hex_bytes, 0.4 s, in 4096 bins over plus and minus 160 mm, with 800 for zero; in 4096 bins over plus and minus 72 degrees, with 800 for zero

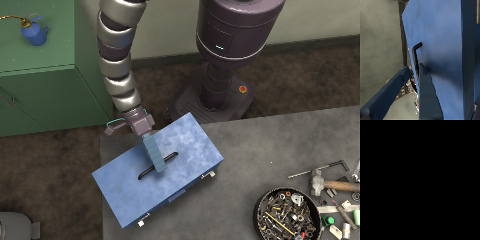R -62 937 176, 38 55 -74, -31 83 46, 30. Camera 1134, 1 94 34, 100 -1 0

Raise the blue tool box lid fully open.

7FE8028058017FC802E81
